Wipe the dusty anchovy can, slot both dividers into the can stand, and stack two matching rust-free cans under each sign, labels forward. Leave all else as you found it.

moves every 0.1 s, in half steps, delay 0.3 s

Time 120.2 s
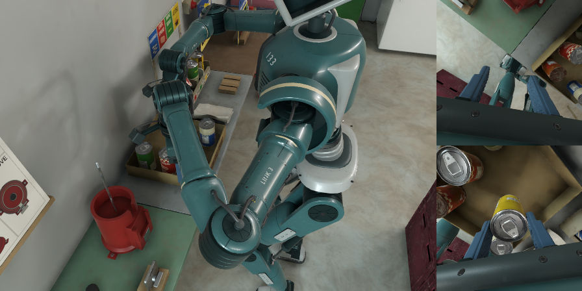C545 R466690478499600500442500582053e499639548 L474664395500600500484500599061e502628327

R532482616500534500500
R532482616500534500500
R533482614501534498500
R533480614501536498500
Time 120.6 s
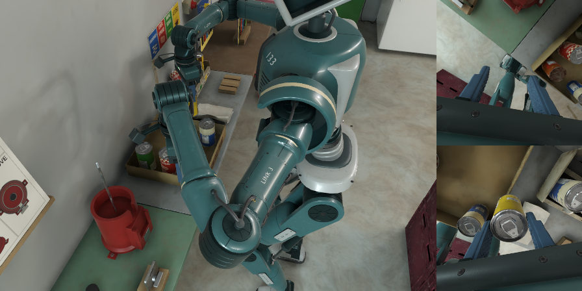C545 R473686503500600499466500594053e516637568 L474664395500600500484500599061e502628327

R531480613500534500500
R532482616500534500500
R532482616501534498500
R531480613501534498500
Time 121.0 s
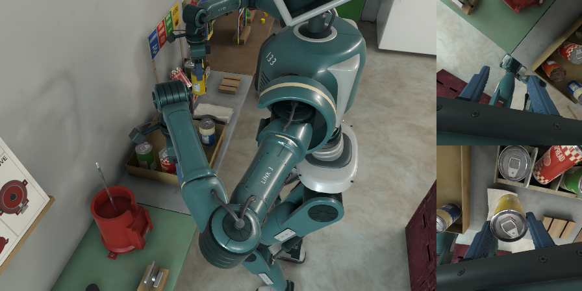C545 R480682528500600500492500600053e537634581 L474664395500600500484500599061e502628327

R530480612500534500500
R525482611500534500500
R502484598500534500500
R473488580503532500500
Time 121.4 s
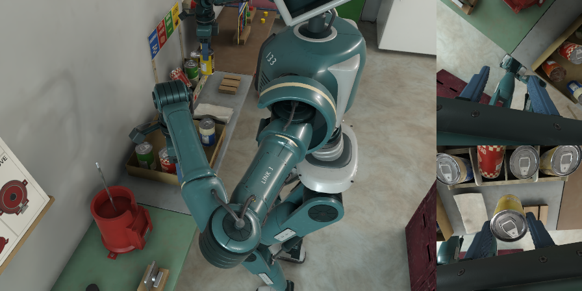C545 R487678553500600499518501598053e557632585 L474664395500600500484500599061e502628327

R446492557503530500500
R431496537500526500500
R438498521500520500500
R454498510502514501500
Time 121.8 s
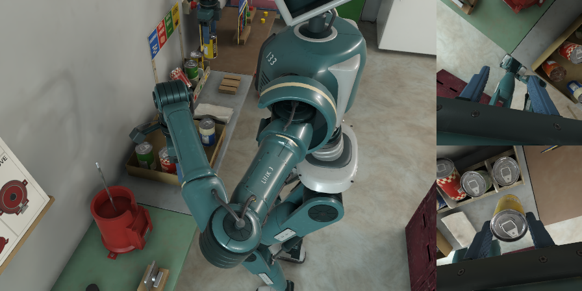C545 R486675574500600500542500591053e557632585 L474664395500600500484500599061e502628327

R475498503
hold
hold
hold
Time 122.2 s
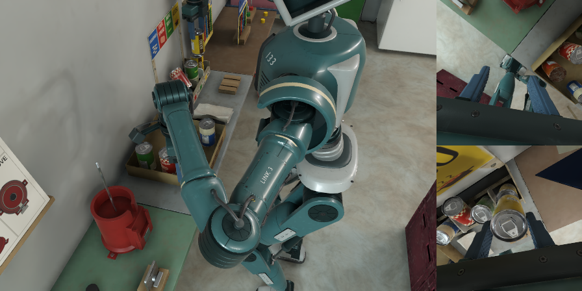C545 R474674578500600500554500584053e547632584 L474664395500600500484500599061e502628327

R500512500
R499522502500498500500
R499518502
R500508500500500500510
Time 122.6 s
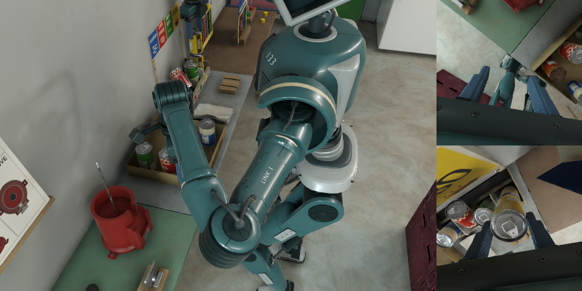C545 R474675578500600500554500584053e547633584 L474664395500600500484500599061e502628327

R500502500500500500506
R500502500e502492501
hold
hold
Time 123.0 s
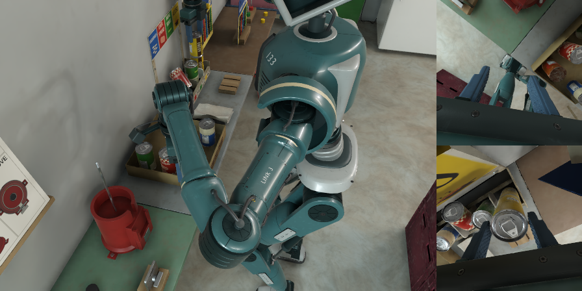C545 R474678579500600500553500585059e547633584 L474664395500600500484500599061e502628327

hold
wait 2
R501486498
R499470494
R495460484500498500500
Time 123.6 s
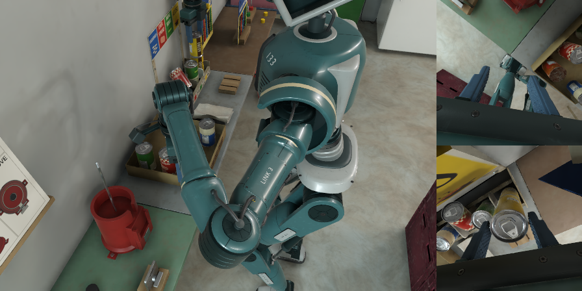C545 R474678579500600500553500585059e548632584 L474664395500600500484500599061e502628327

R491460470500496500500
R483474441500492500500
R476494413500488500500
R472510400500486500500
